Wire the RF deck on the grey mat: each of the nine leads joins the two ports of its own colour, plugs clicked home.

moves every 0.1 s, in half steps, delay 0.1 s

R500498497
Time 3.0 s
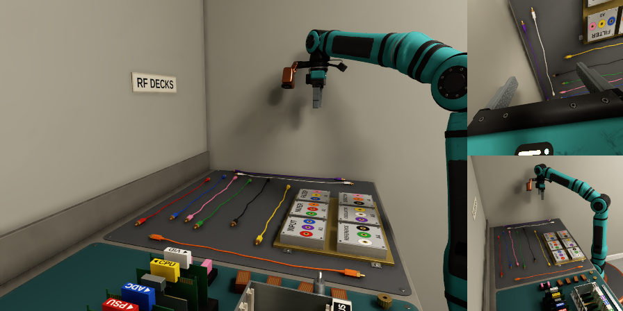C511 R584514534500600500464500407110

B495500500
B484500500
B468500500
B455500500
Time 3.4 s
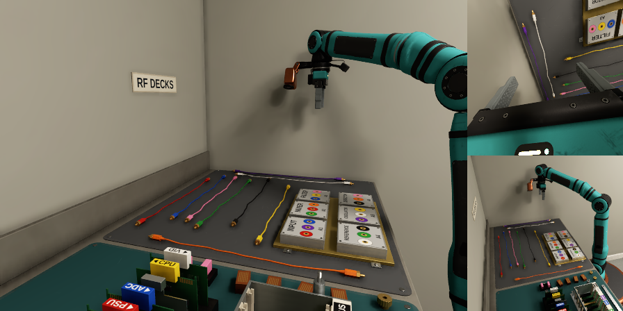C511 R587515533501600500464500407110

B446499499
B444499499
B447499500
B454500500
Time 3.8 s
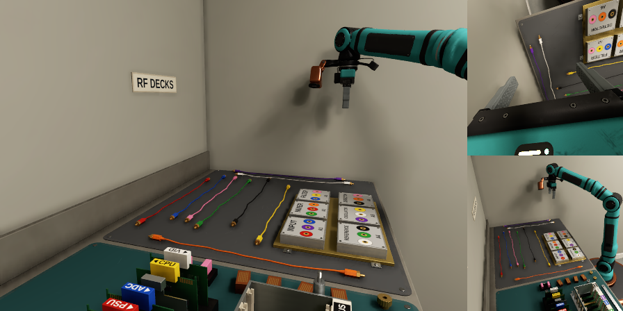C511 R610514525500600500464500407110

B466500500
B481500500
R499498498
hold
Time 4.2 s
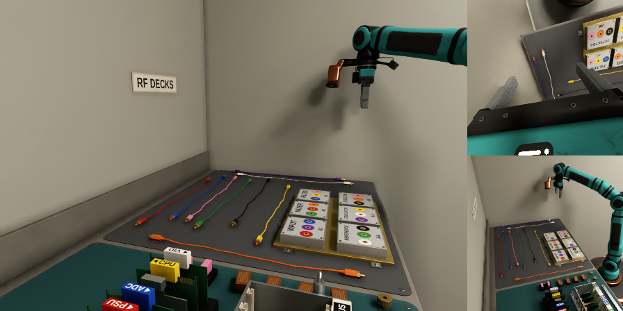C511 R621515520500600500464500407110

hold
hold
hold
hold
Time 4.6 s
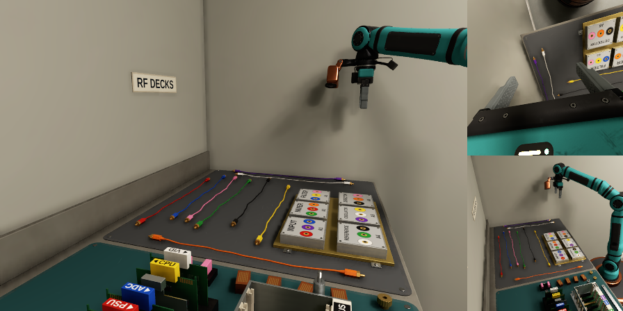C511 R621514520500600500464500407110

hold
R476496480501500502460
R446496460502500506460
R414500436504500509460
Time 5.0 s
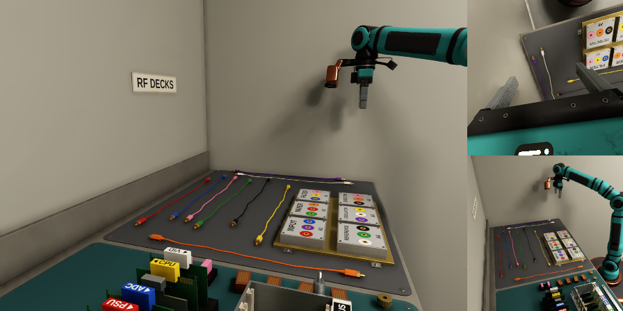C511 R619514519500600500464500407097

R397504426504500512460
R387510418506500515463
R383516416506500518500
R383520416507500520500
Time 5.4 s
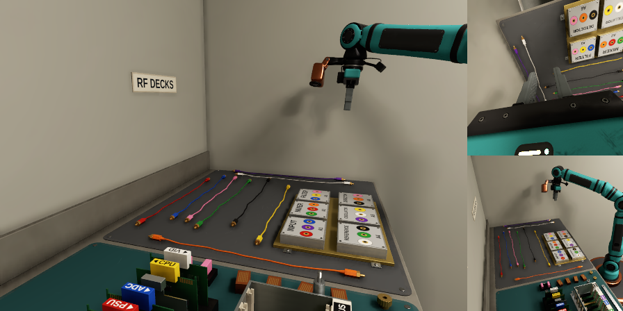C511 R599516506492600503464500407032

R383520416507500520500
R384522418507500520500
R383522416507500520500
R383522416508500521500
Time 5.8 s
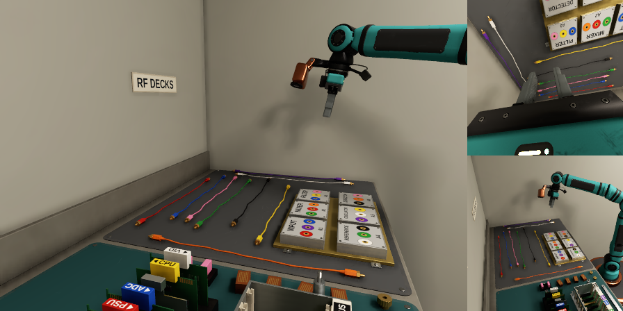C511 R577521491481598508464500407032

R382522418508500521500
R384522418508500521500
R384520418507498520500
R384522418505498521500
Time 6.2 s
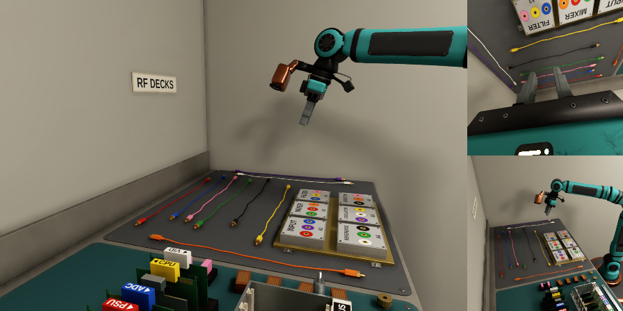C511 R555525476469594513464501407032

R382522418505500521500
R382522418507500520500
R383520419507500520500
R384522418508500521500
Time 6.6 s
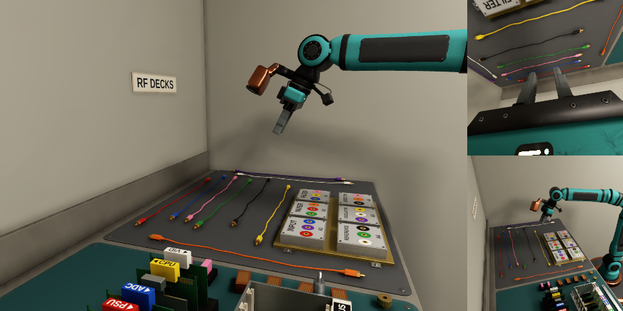C511 R533530461458589517464501407032

R384524418508500521500
R384522418507498520500
R383522419507498520500
R383522419505500521500
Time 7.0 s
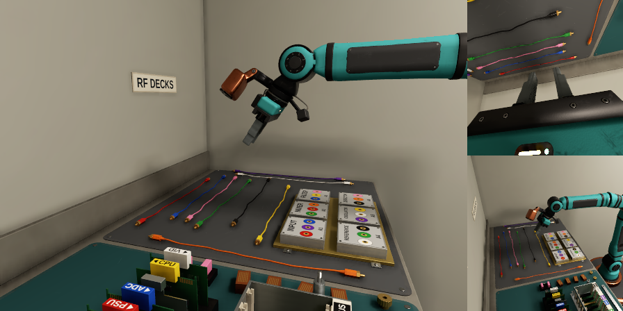C511 R511534447448583521464501407032

R383522419505500521500
R384522421507500520500
R384524421507498520500
R384528421507498520500
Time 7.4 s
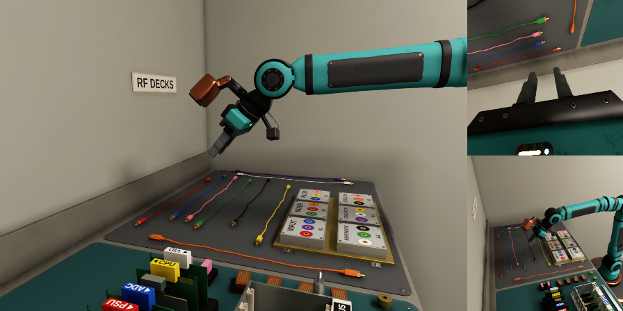C511 R489539432439575524463500407032

R389538425507500520500
R402560432507500520500
R416584442504500516500
R436608455505498514500
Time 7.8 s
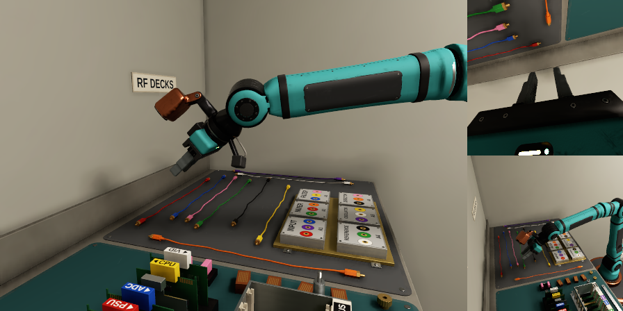C511 R469548419430566528464500407032

R452616468503498510500
R469604478503498508500
R482578486502500506500
R491544491
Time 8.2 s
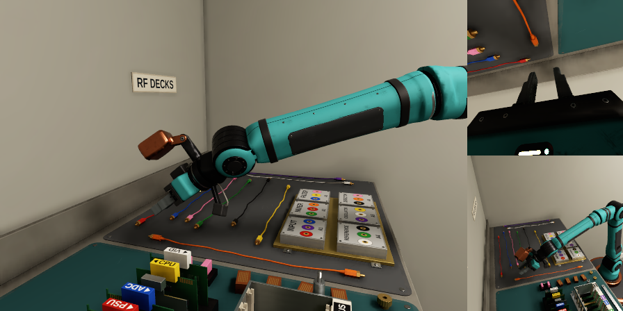C511 R459569413426561529464500407032

hold
hold
hold
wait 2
R504496502
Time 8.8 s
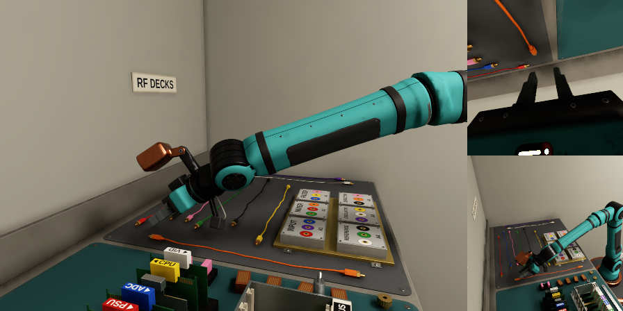C511 R459573412426560529464500407032

hold
R504494502
hold
hold
hold
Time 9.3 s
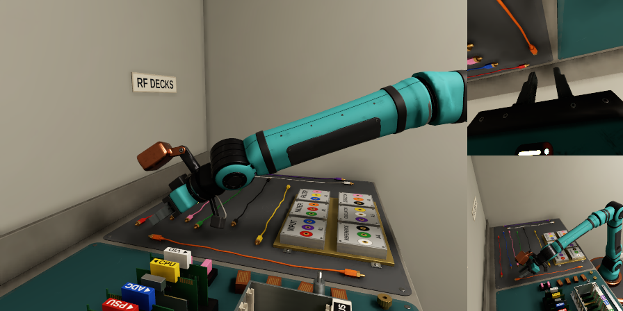C511 R459572412426560529464500407032

R496530518499500498500
R489560533499498498500
R487574534
R494556522
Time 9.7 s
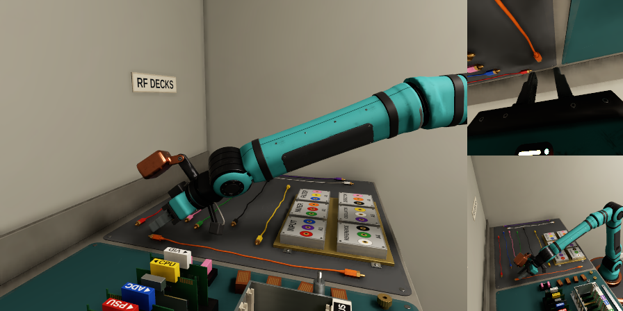C511 R457580416426561528465500406032

R501534509
R502518503
R503506500499500498500
R503500500
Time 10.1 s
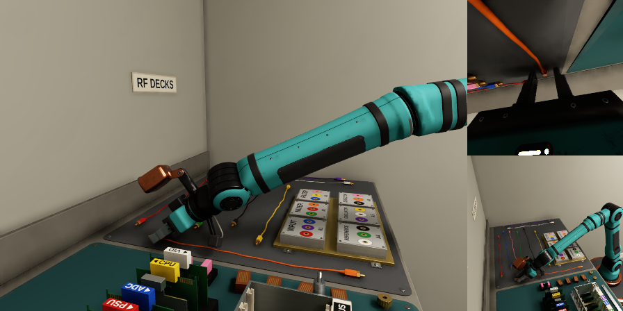C511 R457586418426561528465500406032

hold
R503496500498500501468
hold
hold
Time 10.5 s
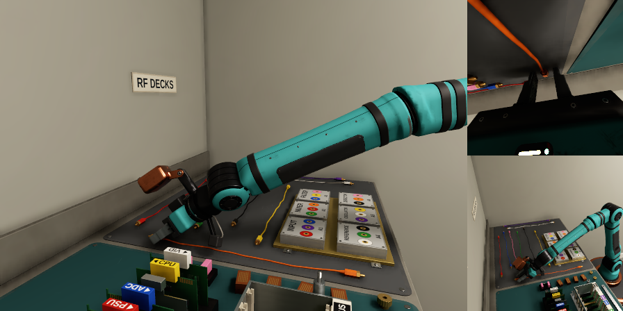C511 R457586417426562527465499406019

hold
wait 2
R507466503500500497500
R515432507498500494500
R532396514496500488500
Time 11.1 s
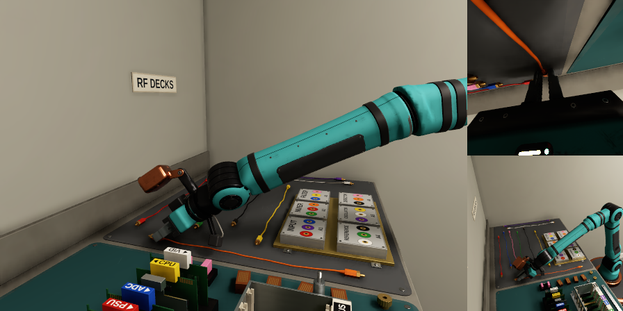C511 R457585418426562527465500406012

R550382521493500483500
R564374528492500479500
R579382534490500473500
R599404542488500467500
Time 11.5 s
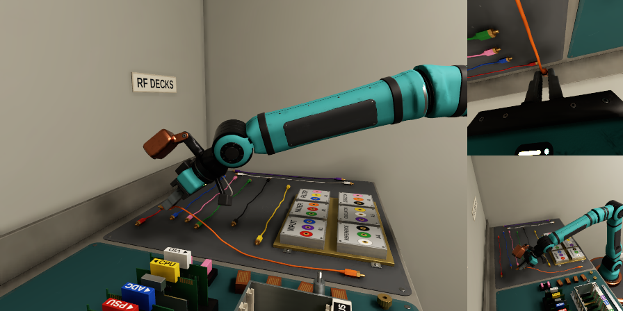C511 R465565421433570525465500406012

R618432551485500459500
R634460556483500456500
R641482559482500451500
R646494563482500451500
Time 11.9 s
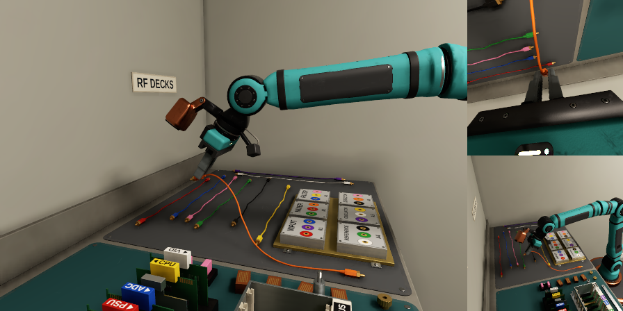C511 R488551431455588516465499406012

R646500563483500448500
R647500564483502448500
R649500563483502448500
R649500563483500448500
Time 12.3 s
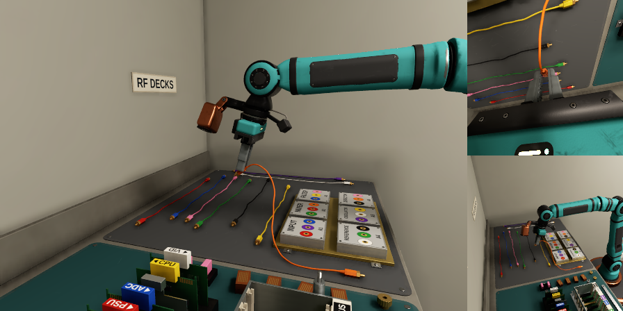C511 R512550440480598506465499406012

R649504563484500450500
R646512563485500452500
R642518561487500455500
R621526551490500463500
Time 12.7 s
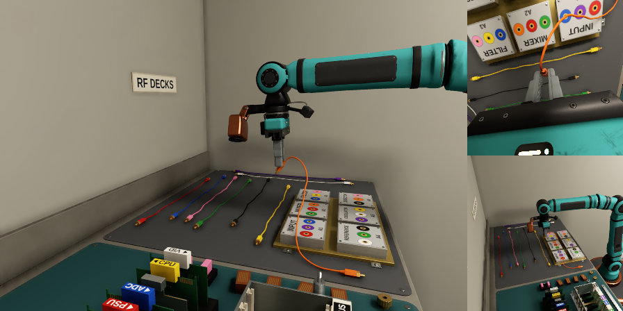C511 R539551451510599495465498406012

R595532540493502473500
R556524524497502485500
hold
hold
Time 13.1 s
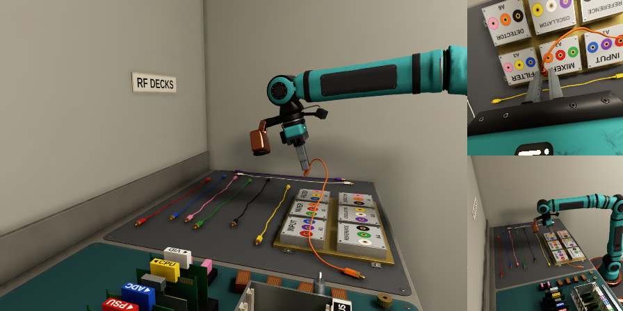C511 R558556459528595488464499407012

hold
hold
hold
R502500499
R500500497
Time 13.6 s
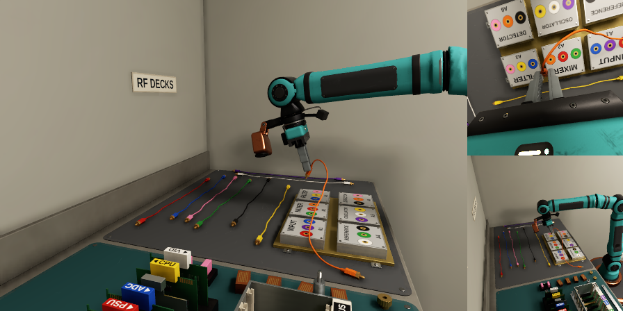C511 R558556459528595489464499407012

hold
hold
hold
R507500490493498483500
R514504482488498467500
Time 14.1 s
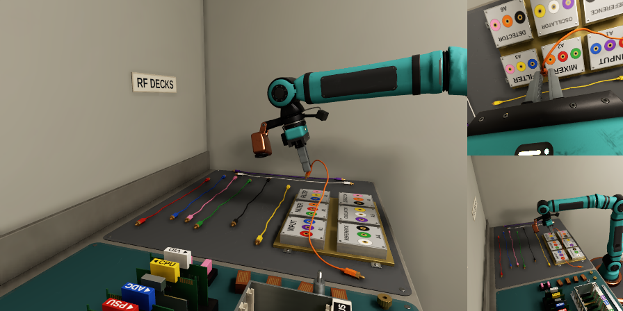C511 R558557459528595489464500407012

R517514476485498459500
R520524473485500462500
R515550479487500468500
R507574490490500475500
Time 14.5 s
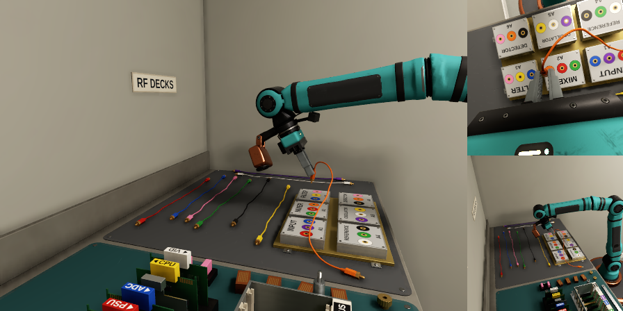C511 R560559455548586482465499406012

R500574497494500485500
R502556499
R503536498
R503524498
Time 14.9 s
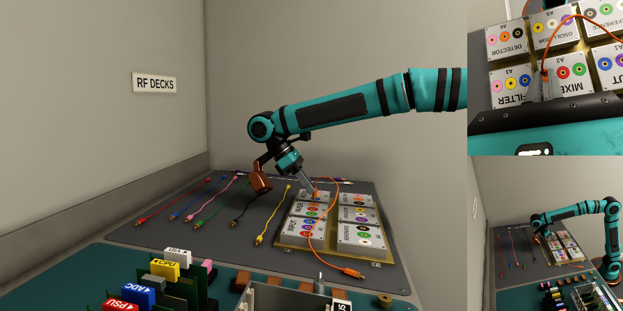C511 R561572454558578477465499406012

R502520499
R503526498
R505534496501500502500
R506538495
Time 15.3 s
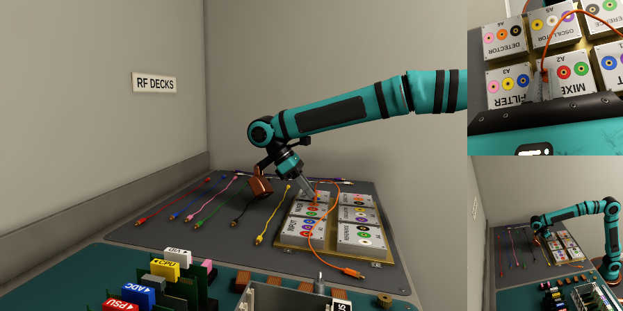C511 R561574454559577477465499406013

R505532496
hold
hold
hold
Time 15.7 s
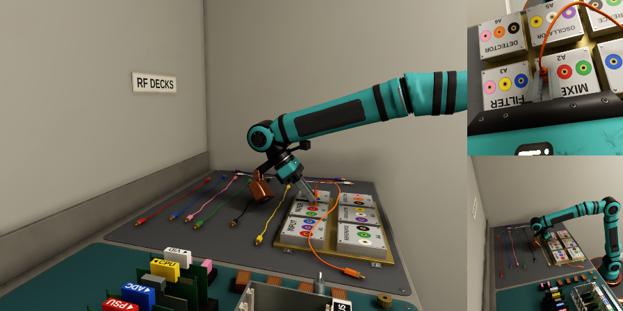C511 R562577454560577477465499406013

R505518496
hold
R505516496
R503508498
R503500498501500504510
R502498499501500504509
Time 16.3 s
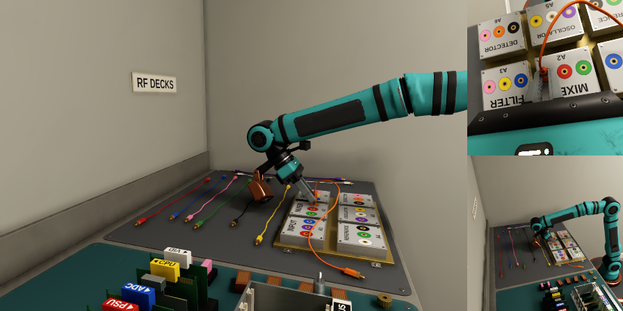C511 R562577454559577477465499406012

hold
hold
hold
R500492497
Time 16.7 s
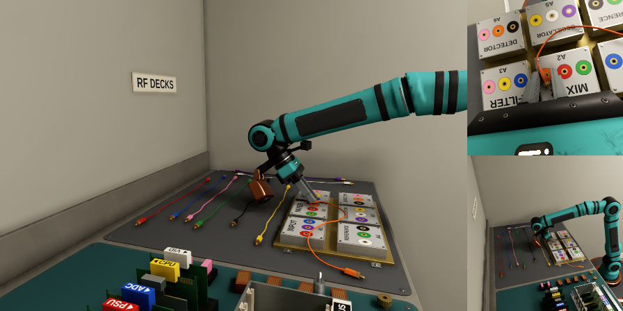C511 R562577454558578478465499406021

R499486498502498499500
hold
R499492498
hold
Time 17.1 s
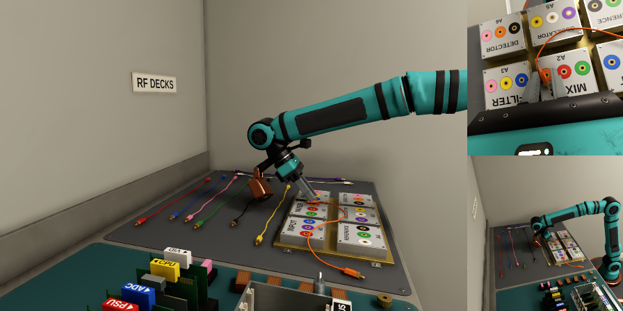C511 R561576454559578479466500406021

R502496499501500502479
R502498499
hold
hold
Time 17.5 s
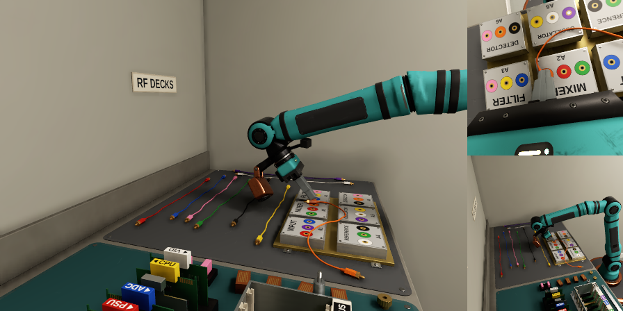C511 R561576454558578479466500406000

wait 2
R503506498500502500500
R506514495
R508518497
R508524497
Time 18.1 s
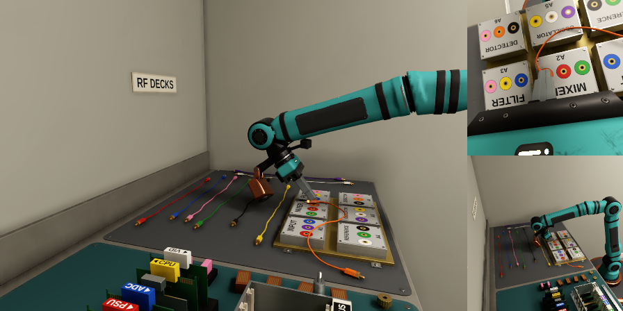C511 R561576454558579479465500406000

hold
hold
R505512496
R503500498500500500519
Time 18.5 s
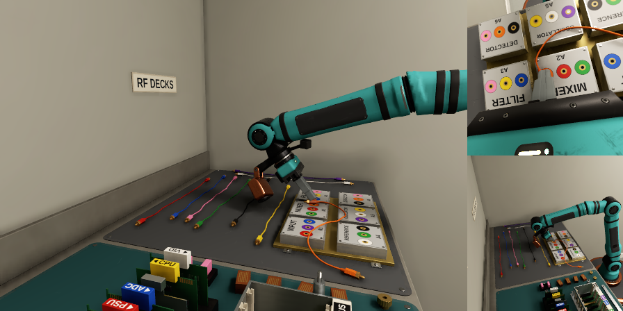C511 R561576454559578479465500406000

R503498498
hold
hold
R506496498
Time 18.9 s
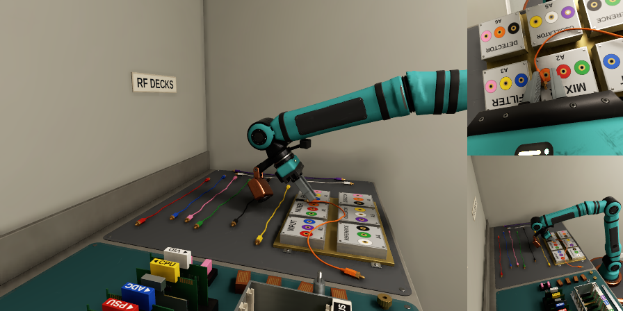C511 R561576454559578479465500406019

R510482497
R515466494
R514468495
hold
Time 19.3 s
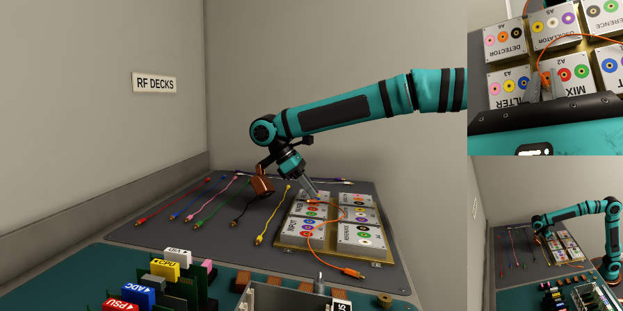C511 R563573454558578479465500406019

hold
R500498497500500500481
hold
hold
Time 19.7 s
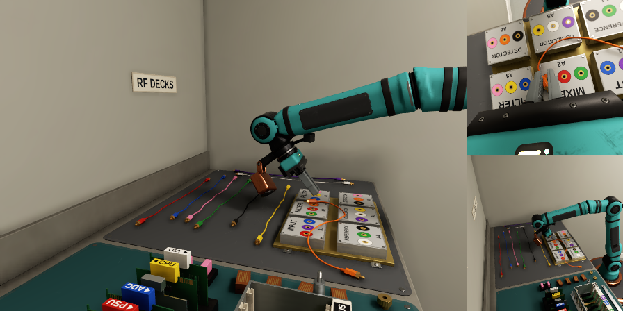C511 R563572453558578479465500406000

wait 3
R502500499
R502502499
R502502499
hold
